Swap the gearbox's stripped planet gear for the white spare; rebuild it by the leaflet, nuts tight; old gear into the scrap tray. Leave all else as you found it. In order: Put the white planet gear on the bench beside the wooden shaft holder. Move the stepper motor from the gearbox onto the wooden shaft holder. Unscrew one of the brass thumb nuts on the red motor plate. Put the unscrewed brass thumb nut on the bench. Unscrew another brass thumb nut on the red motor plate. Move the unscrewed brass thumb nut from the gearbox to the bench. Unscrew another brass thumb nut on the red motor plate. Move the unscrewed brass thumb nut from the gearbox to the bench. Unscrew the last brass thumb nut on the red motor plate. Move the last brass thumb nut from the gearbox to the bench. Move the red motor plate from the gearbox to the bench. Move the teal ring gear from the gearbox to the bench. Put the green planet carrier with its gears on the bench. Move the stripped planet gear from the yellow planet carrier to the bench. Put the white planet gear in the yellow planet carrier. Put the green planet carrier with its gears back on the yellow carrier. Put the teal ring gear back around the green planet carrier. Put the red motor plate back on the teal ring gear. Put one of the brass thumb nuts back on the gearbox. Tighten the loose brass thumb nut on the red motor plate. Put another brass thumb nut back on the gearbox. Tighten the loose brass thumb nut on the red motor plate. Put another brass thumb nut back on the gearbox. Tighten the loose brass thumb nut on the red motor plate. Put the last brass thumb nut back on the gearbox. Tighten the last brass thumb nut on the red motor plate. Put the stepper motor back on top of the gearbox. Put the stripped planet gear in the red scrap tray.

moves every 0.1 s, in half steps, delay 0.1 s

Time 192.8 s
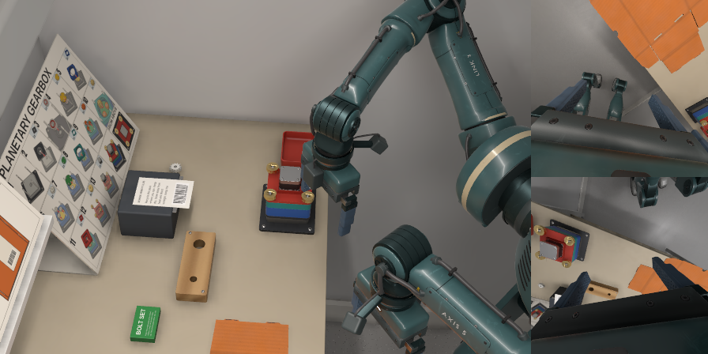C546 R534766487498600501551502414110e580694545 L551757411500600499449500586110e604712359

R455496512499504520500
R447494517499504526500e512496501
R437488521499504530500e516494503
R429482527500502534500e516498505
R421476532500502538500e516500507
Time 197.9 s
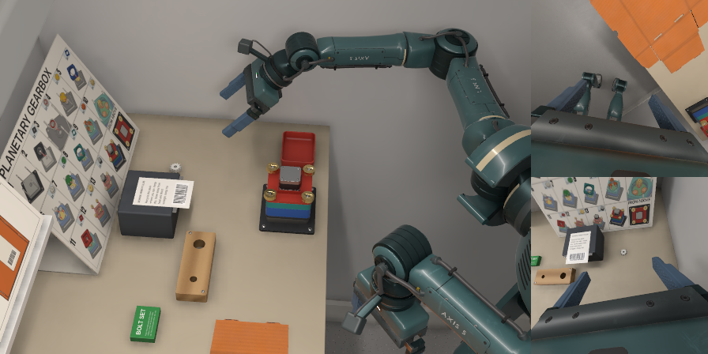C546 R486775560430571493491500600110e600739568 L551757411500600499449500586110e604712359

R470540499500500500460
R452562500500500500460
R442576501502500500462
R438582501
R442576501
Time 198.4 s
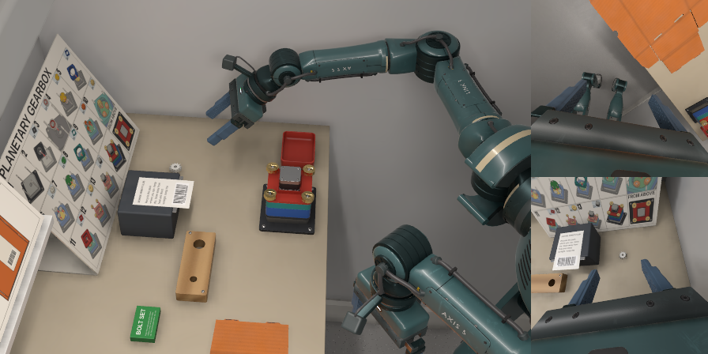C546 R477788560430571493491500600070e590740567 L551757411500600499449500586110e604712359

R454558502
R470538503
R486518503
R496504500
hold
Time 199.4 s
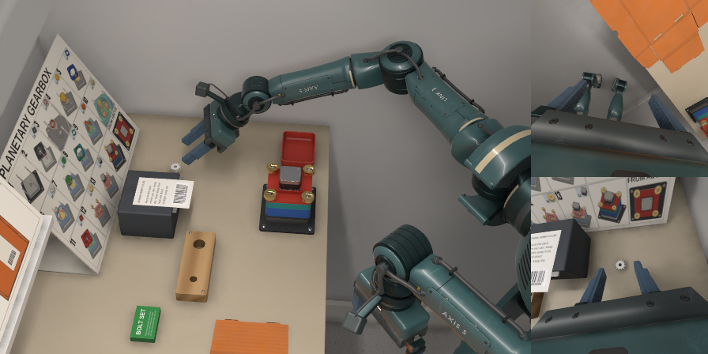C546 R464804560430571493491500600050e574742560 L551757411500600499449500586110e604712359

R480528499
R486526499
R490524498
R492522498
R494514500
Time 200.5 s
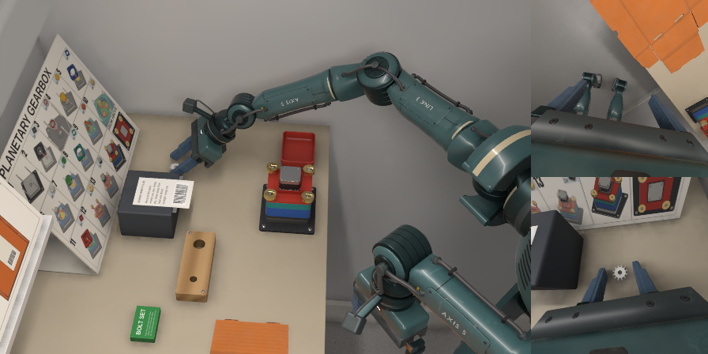C546 R458814559430571493491500600046e565744555 L551757411500600499449500586110e604712359

hold
R500502500
hold
hold
R500500500
R500498500500500500469
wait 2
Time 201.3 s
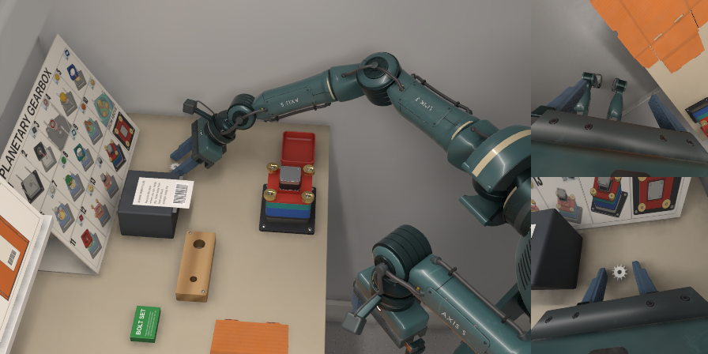C546 R458814560430571494491500600041e564744555 L551757411500600499449500586110e604712359

hold
hold
hold
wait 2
R508486500
R520470501
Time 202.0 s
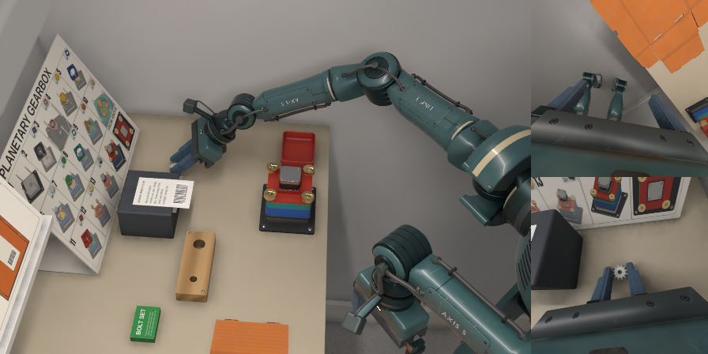C546 R458814560430571493491500600026e564744555 L551757411500600499449500586110e604712359

R540456502e554492535
R556450495498498500500e574492539
R565450471498496500500e580492538
R567452439500494500500e574490531
R562460415500492500500
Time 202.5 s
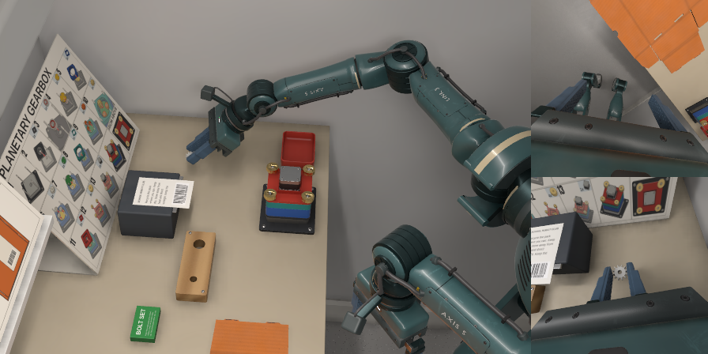C546 R469803557430571493490500599026e580742563 L551757411500600499449500586110e604712359

R553468401500490498500
R549472396500488498500
R549472394498488498500
R549474398498490498500e512504503
R547474398500490500500
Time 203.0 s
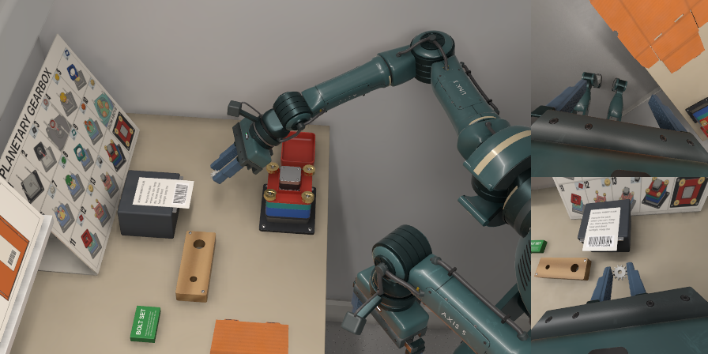C546 R484793532430571487481500598026e590739567 L551757411500600499449500586110e604712359

R547474398500488500500
R549472396498488498500
R547472396498490498500
R547472398500490500500
R547472400500490500500
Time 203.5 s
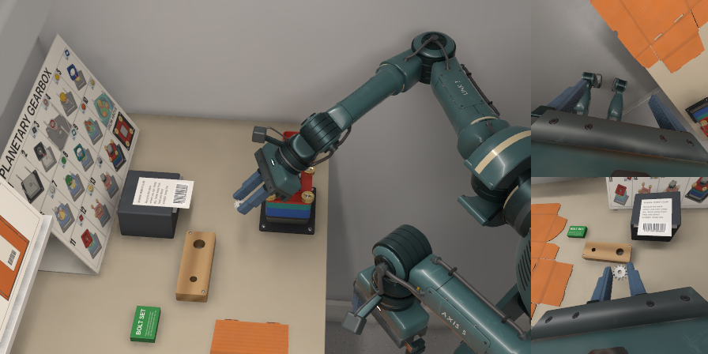C546 R497786505432571480472500596026e589740566 L551757411500600499449500586110e604712359

R545474404500490500500
R536480424500492500500
R523486447500494500500
R513494471
hold
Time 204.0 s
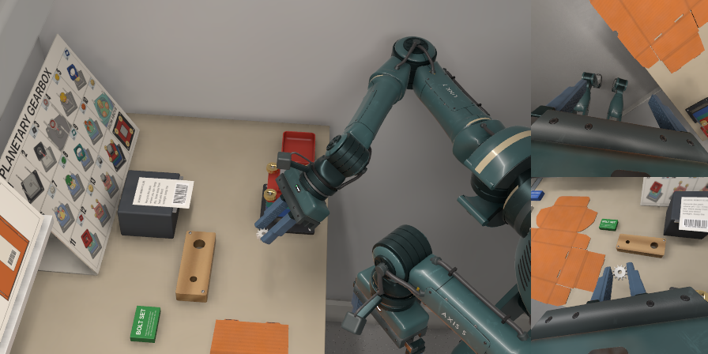C546 R507779483433570475465500594026e579741563 L551757411500600499449500586110e604712359

R500500500
hold
B501500500
B508496504
B520491510
B529487515
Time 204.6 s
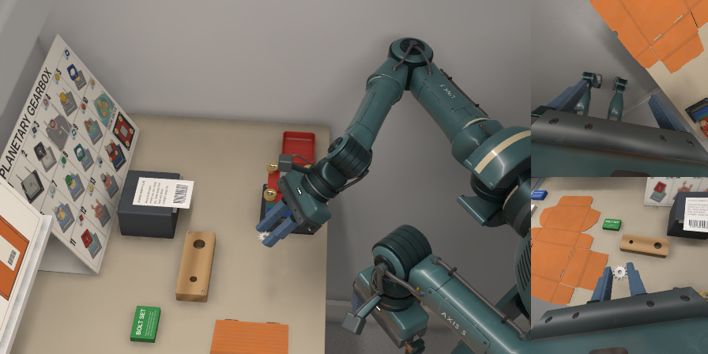C546 R507779481433570475464500593026e576741562 L550756411499600499449500586110e603712359

B528488514
B516493508
R504496502500500500500
hold
hold
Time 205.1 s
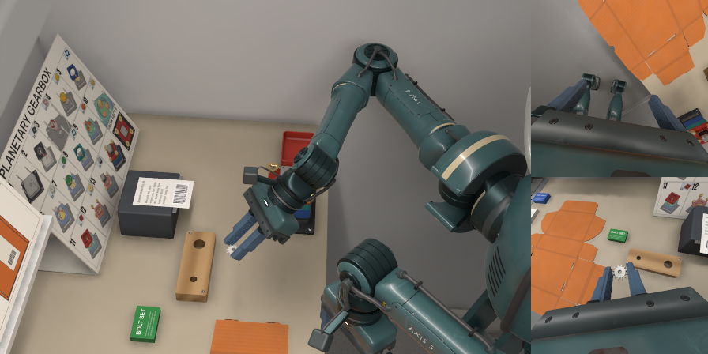C546 R494779474435571472461500592026e561741558 L540757405500600499445500584110e595712356

hold
hold
hold
R498520500
R496546500
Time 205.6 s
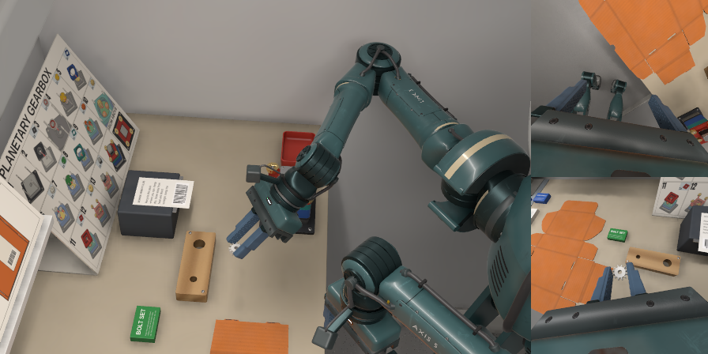C546 R494779475435571472461500592026e561741558 L540757406500600499445500584110e595712356

R492574500
R490594500
R492604500
R496600500
R498578500
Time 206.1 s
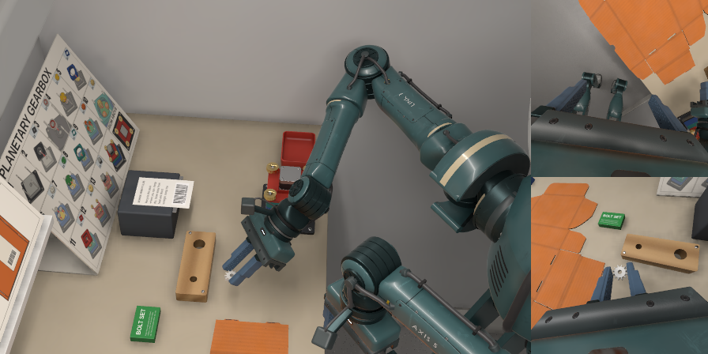C546 R492802474435571472461500592026e558741556 L540757406500600499445500584110e595712356

R500554500
R500536500
R500526500
hold
R502506502
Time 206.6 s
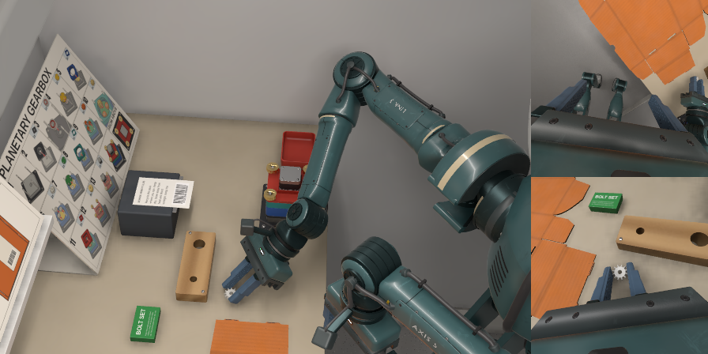C546 R492813474435570472461500592026e553743553 L540757406500600499445500584110e595712356

hold
hold
R502506502502500498514
hold
hold
hold
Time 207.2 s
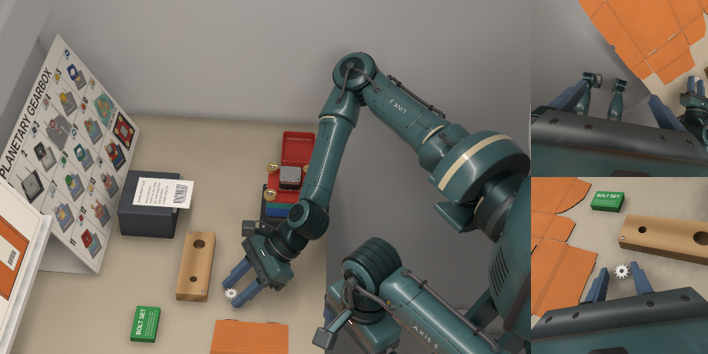C546 R492814474435570472460500592039e552743553 L540757406500600499445500584110e595712356

R500496508
R505482514502498498500
R511464518502492494500
R517454527504486490500
R522448539507478486524
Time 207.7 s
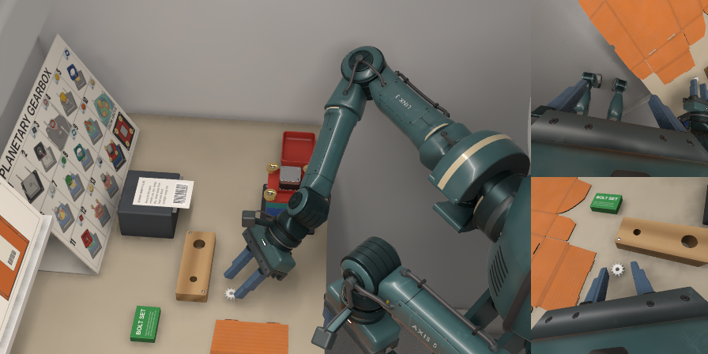C546 R494809477438573471457500590040e557742555 L540757406500600499445500584110e595712356

R526446551511470481500e572474531
R531442557513464479500e569478525
R535436562517460477500e561482519
R541434570521456477500
R544440578523452477500
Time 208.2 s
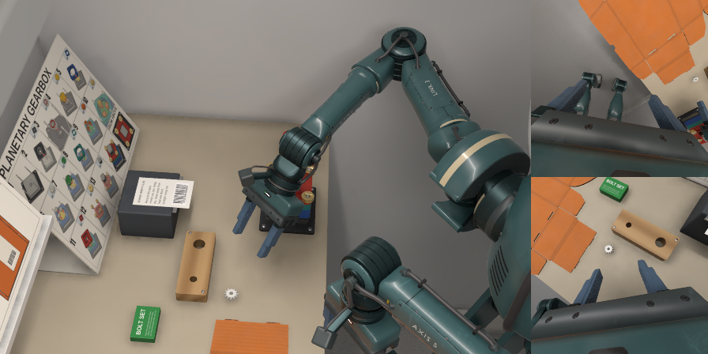C546 R502793492462586466432499573064e574735563 L540757406500600499445500584110e595712356

R546448586527450477500
R548460592531448478500
R551470598535446482500
R549478602537446484500e522492503
R545482598537450488500
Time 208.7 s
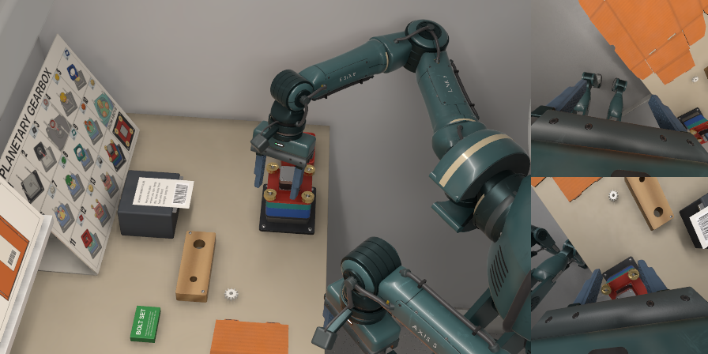C546 R515782516492598481406499534064e583731564 L540757406500600499445500584110e595712356

R534486578530460493500
R523490555522474495500
R511496529512488497500
R502500510506496498500
hold
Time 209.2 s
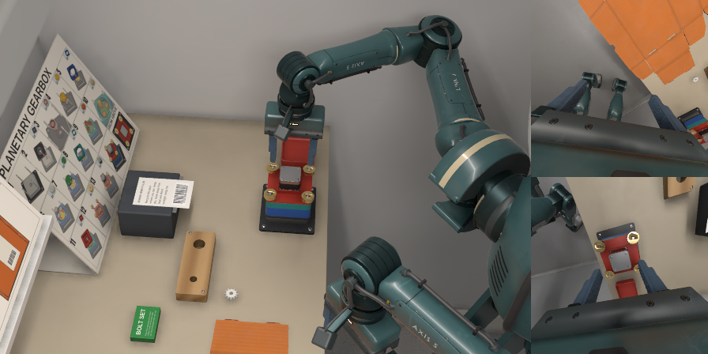C546 R521779531500600499400500508064e589729564 L540757406500600499445500584110e595712356

hold
R500518502500498500500
R498538504502498500500
R498550504502498500500
R498552502502498500500
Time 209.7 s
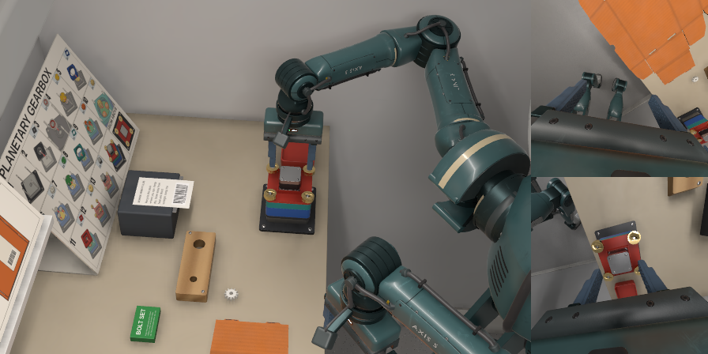C546 R521784532500600501400500507064e589729564 L540757406500600499445500584110e595712356

R500548502
R500540500e496506500
R500524500e500510502
Re498506500
hold
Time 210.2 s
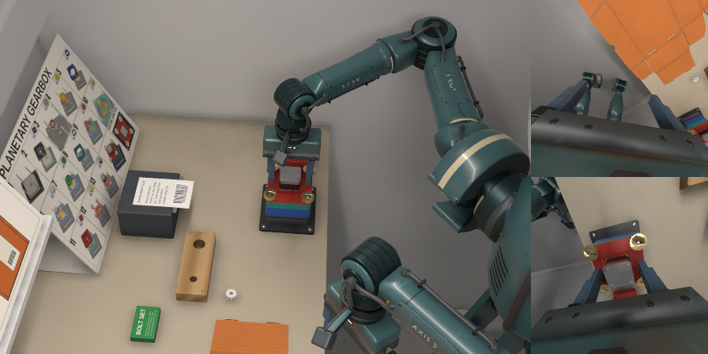C546 R521794532500600501400500506064e588730564 L540757406500600499445500584110e595712356

R500500500500500500466
hold
R500500500
hold
hold
hold
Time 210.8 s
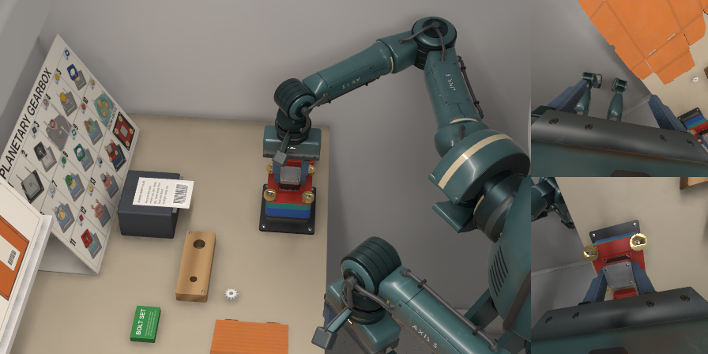C546 R521794532500600501400500506042e588730564 L540757406500600499445500584110e595712356

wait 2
R498488500
R498474500
R500464500
R498466496
R479466475
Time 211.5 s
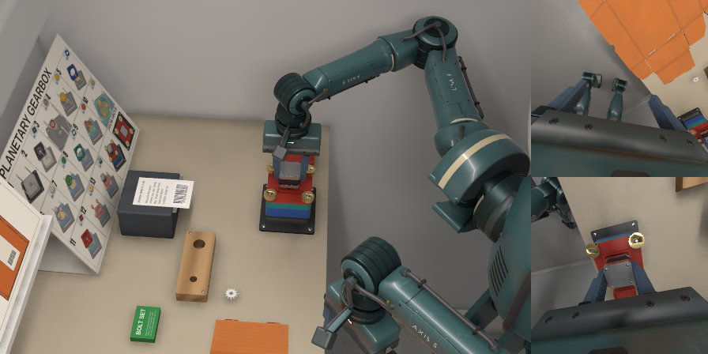C546 R521790532500600501400500506042e588730564 L540757406500600499445500584110e595712356

R456472450
R439484431
R430498423
R428512421
R428524421
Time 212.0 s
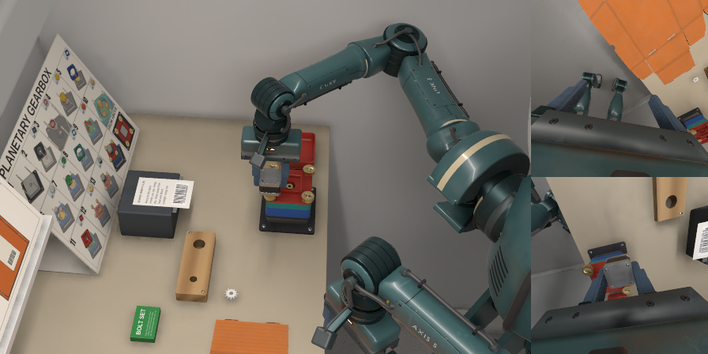C546 R509784518501600501400501506042e570733561 L540757406500600499445500584110e595712356

R430530421
R430534423
R432536423
R430536423
R430534425e433532429
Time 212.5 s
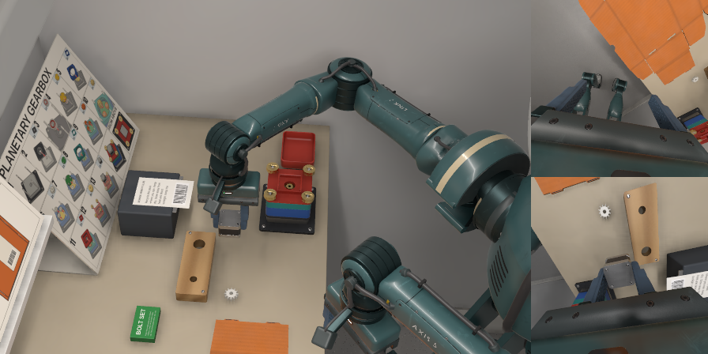C546 R490793497501600501400501506042e545744547 L540757406500600499445500584110e595712356

R435532429
R449524444
R464518464
R481508483
hold
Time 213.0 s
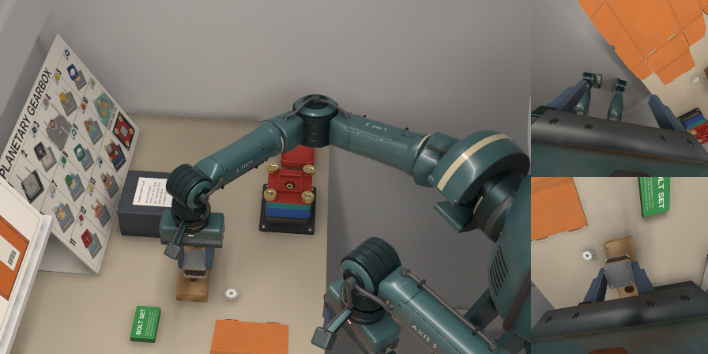C546 R475801481500600501400500506042e531751530 L540757406500600499445500584110e595712356

hold
R500498502
hold
hold
R500508502
R500520502
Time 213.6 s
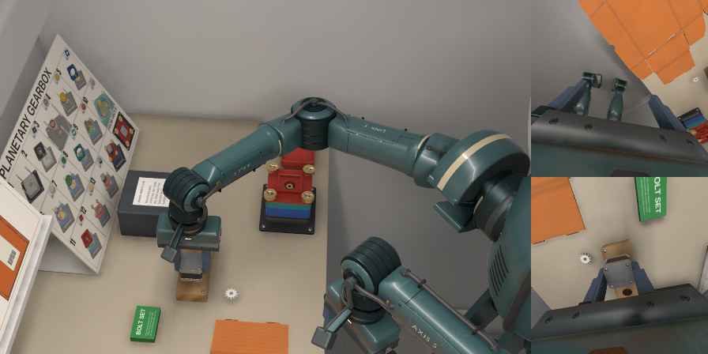C546 R474801480500600501400500506042e530752529 L540757406500600499445500584110e595712356

R500526502
R500524500
R502514500
hold
hold
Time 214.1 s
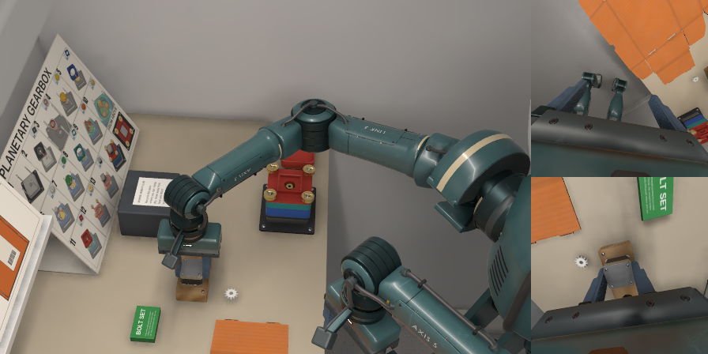C546 R474806481500600501400499506042e531753530 L540757406500600499445500584110e595712356

R500504500500498500522
hold
R500504500500500500500
hold
hold
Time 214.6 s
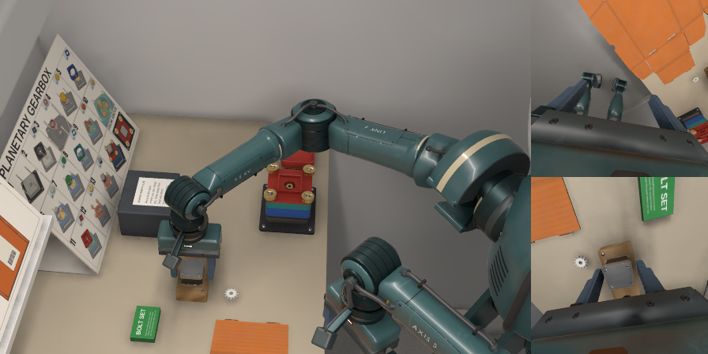C546 R474807481499600501400499505063e531753530 L540757406500600499445500584110e595712356

hold
R500496500
R500480500
R502460502500506500500
R511442512500530500500
R521436525500560500470
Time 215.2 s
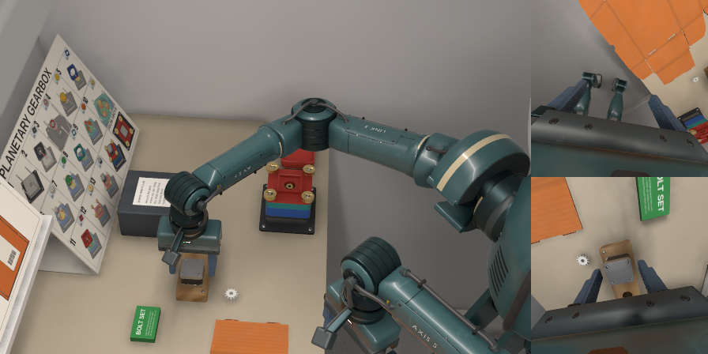C546 R474802481499600501400499507064e531752530 L540757406500600499445500584110e595712356

R530454535500586500500
R536476540500600500500
R538488542500606500500
R536490542500606500500
R536492542500606500500
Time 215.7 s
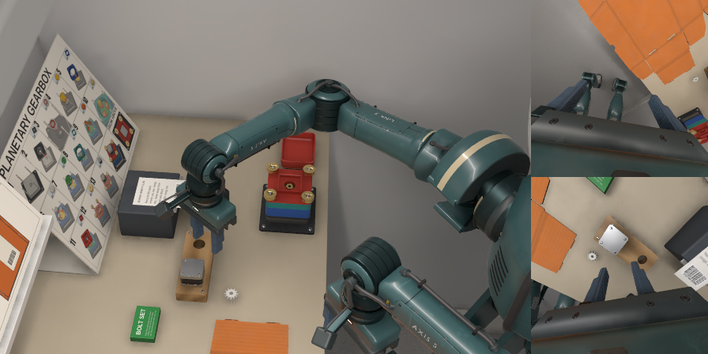C546 R482792490499600501434498575036e537747540 L540757406500600499445500584110e595712356

R536492542500606500500
R536492544500606500500
R536490544500608500500
R536490542500608500500
R538492540500606500500
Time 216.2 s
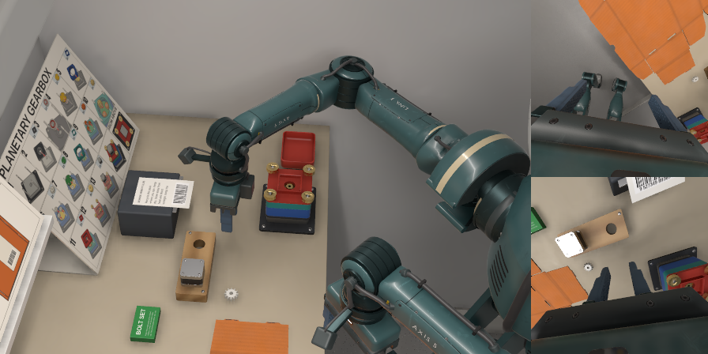C546 R492790502499600502527499596034e549742550 L540757406500600499445500584110e595712356

R538492542500606500500e548482532
R536492544500606500500
R538492546500606500500
R540494548500606500500
R540498548500604500500
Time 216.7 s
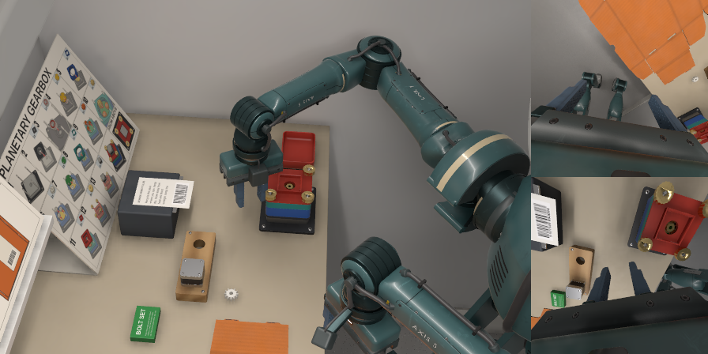C546 R502788513499600502595500530034e562736558 L540757406500600499445500584110e595712356

R538506544498598500500
R528516533500578500500e541488512
R515522517500554500500
R504516506500528500500
hold
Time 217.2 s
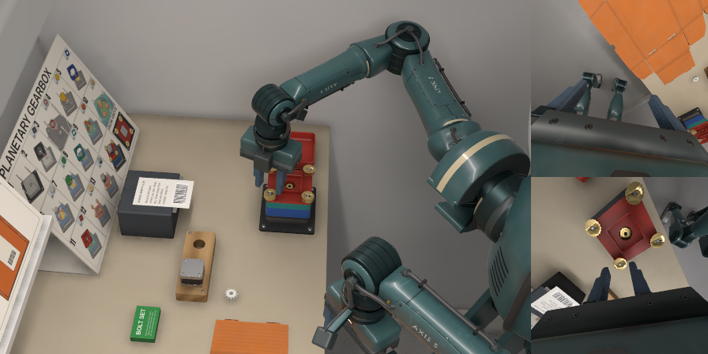C546 R511790523499600502589501454034e574731562 L540757406500600499445500584110e595712356

hold
R502508500500500498500
R502516498500502498500
R500518498500504500500
R500514498
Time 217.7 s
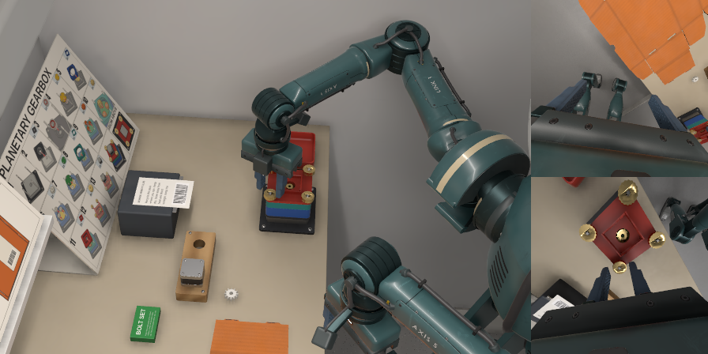C546 R511793523500600502587500450034e574731562 L540757406500600499445500584110e595712356

R502510500
R500504500
hold
R500498500500500500479
R500500500
hold
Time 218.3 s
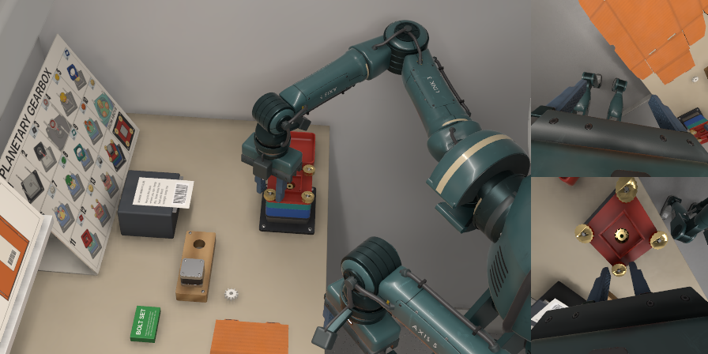C546 R511795523500600502586501449034e574730562 L540757406500600499445500584110e595712356

hold
hold
hold
hold
hold
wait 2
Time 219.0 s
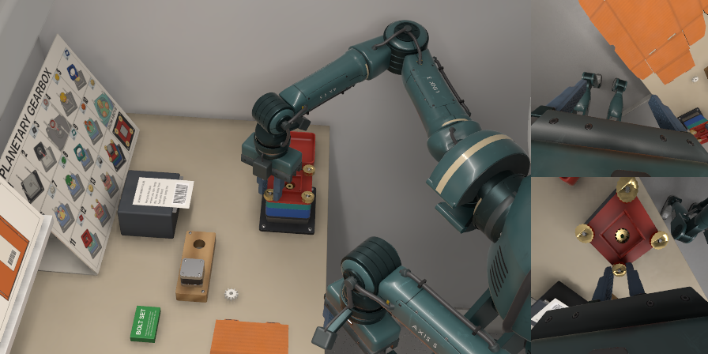C546 R511795523500600502586501449024e574730562 L540757406500600499445500584110e595712356

R500500500498454500500
R500500500498408498500
R500500500500390498500e500506502
R500500500500386500500
R500500500500386500500
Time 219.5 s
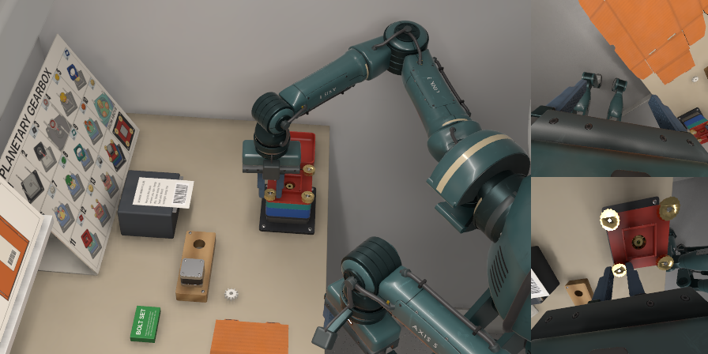C546 R511795523500600501599500511023e574731562 L540757406500600499445500584110e595712356

R500500500500386500500
R500500500500386500500e502508502
R500500500500386500500
R500500500500386498500
R500500500500386498500
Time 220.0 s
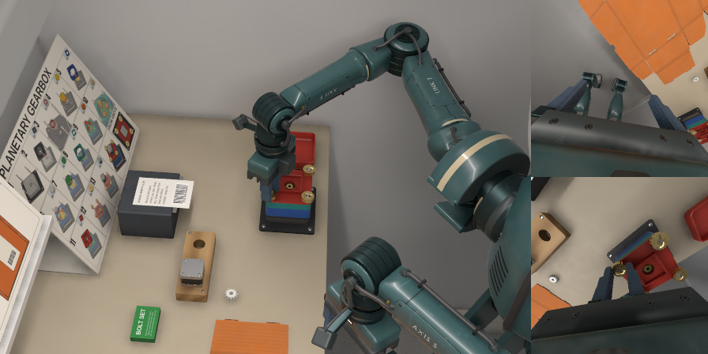C546 R511795523500600501539499592023e574732562 L540757406500600499445500584110e595712356

R500500500500386500500
R500498500500386500500e502506502
R500500500500386500500
R500500500500386500500
R500500500500386498500
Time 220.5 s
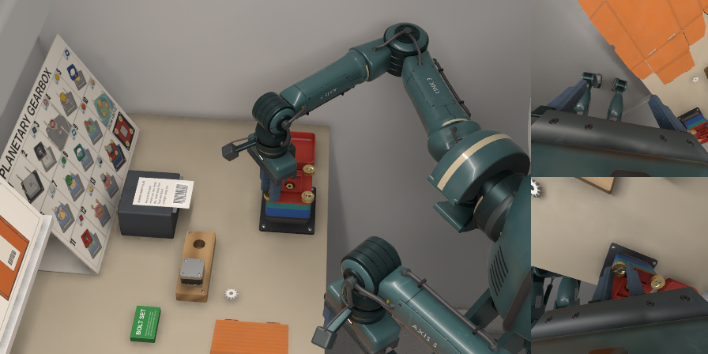C546 R511795523500600501439499579023e574732562 L540757406500600499445500584110e595712356

R500500500500386498500e498508500
R500500500500386498500
R500500500498386498500
R500500500498386498500
R500500500500386498500e498504500
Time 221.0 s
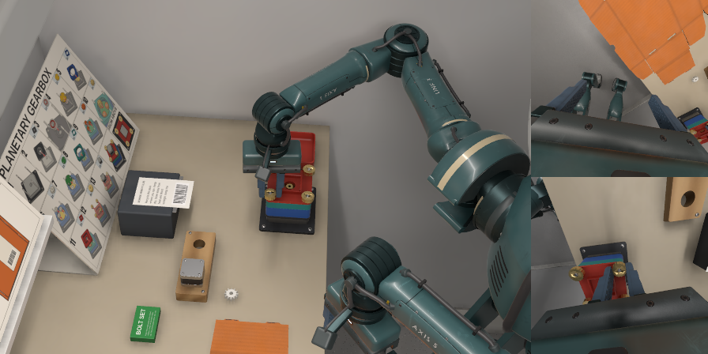C546 R511795523500600501401500486023e574733562 L540757406500600499445500584110e595712356

R500500500500386498500
R500500500500386498500
R500500500500386498500e498504500
R500500500500386498500
R500500500500386498500
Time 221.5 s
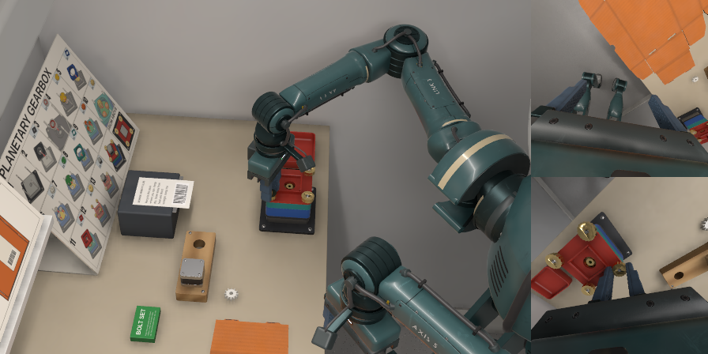C546 R511795523500600501464501407023e574733562 L540757406500600499445500584110e595712356

R500500500500394500500
R500500500500434500500e502506502
R500500500500474500500
hold
hold
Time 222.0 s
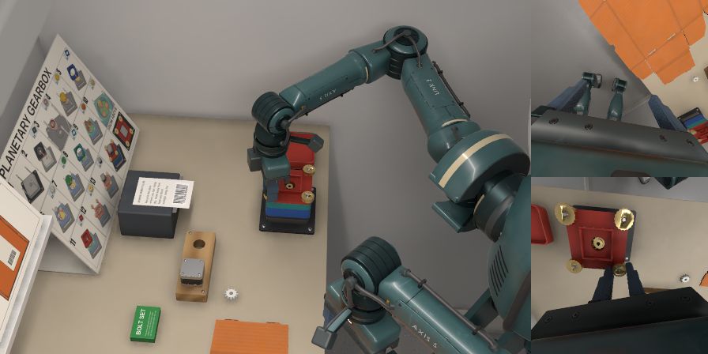C546 R511795523500600501525501403023e574734562 L540757406500600499445500584110e595712356

R500500500500502500510
hold
R500500500500500500500
hold
R500500500500508500500
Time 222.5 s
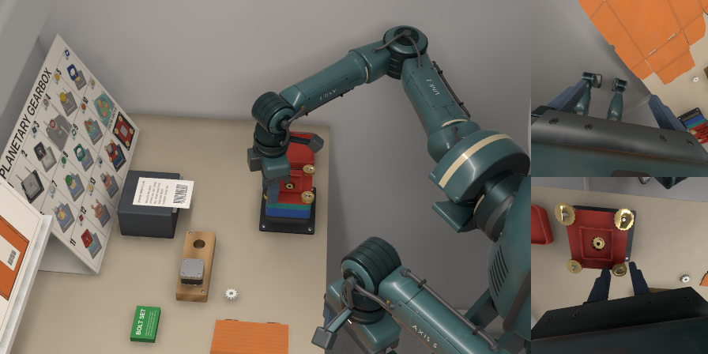C546 R511795523500600501524501403033e574734562 L540757406500600499445500584110e595712356

R500500500500546500500
R500500500500588500500
R500500500500610500500
R500500500500614500500e500502500
R500500500500614500500
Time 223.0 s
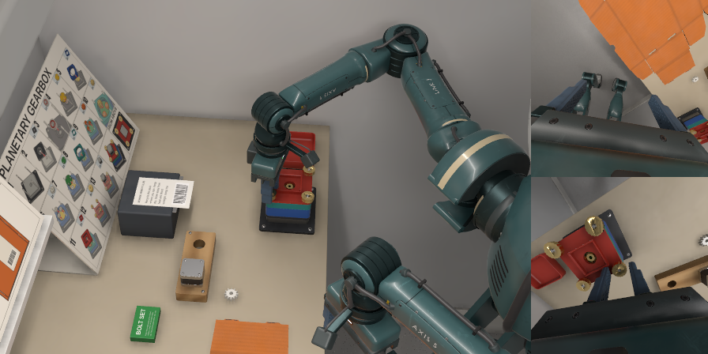C546 R511795523500600501460501408033e574733562 L540757406500600499445500584110e595712356

R500500500500614500500
R500498500500614502500e504500502
R502500500502614502500
R502500500500614500500
R500500500500614500500
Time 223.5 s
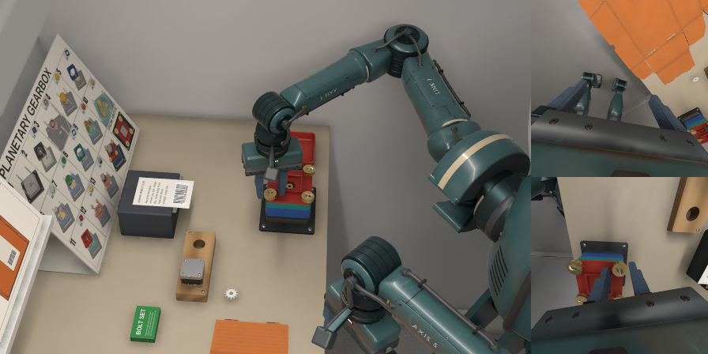C546 R511795523500600501401500489033e574733562 L540757406500600499446500584110e595712356

R500500500500614500500e500500500
R500502500500612500500
R500500500500614500500
R500500500502614500500e502500502
R500500500502614502500
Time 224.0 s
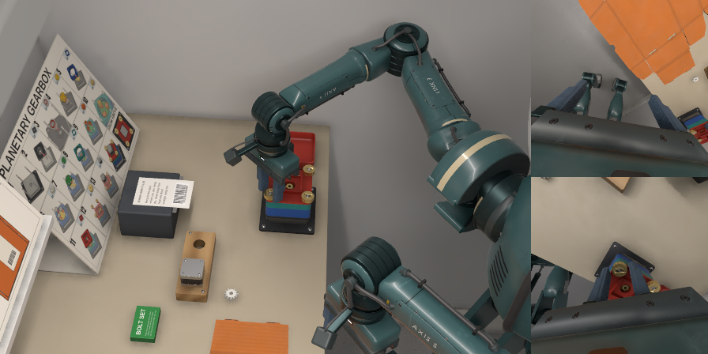C546 R511795523501600501442500581033e574732562 L540757406500600499445500584110e595712356

R500500500500614502500
R500500500500614500500
R500500500500614500500e500500500
R500500500500614500500
R500500500500614500500
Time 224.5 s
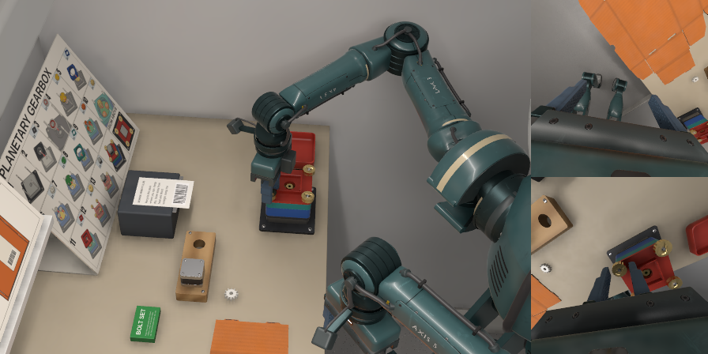C546 R511795523500600501542499591033e574731562 L540757406500600499445500584110e595712356

R500500500502614500500e502500502
R500500500502614500500
R498500500500612502500
R500500500500614502500e502496500
R500500500500614500500
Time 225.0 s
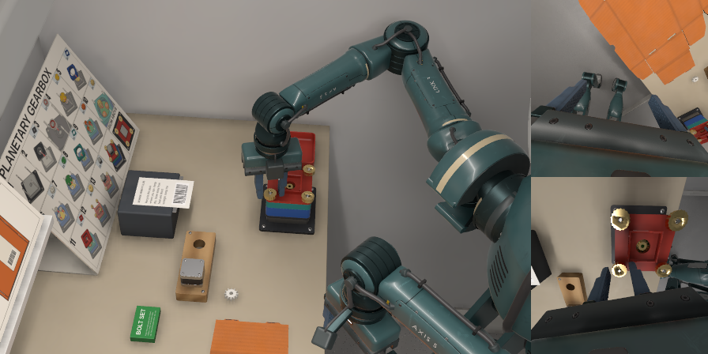C546 R511795523500600501600500508033e574731562 L540757406500600499445500584110e595712356

R500500500500606500480
R500500500500566500500
R500500500500524500500
hold
R500500500500492500500e498508500
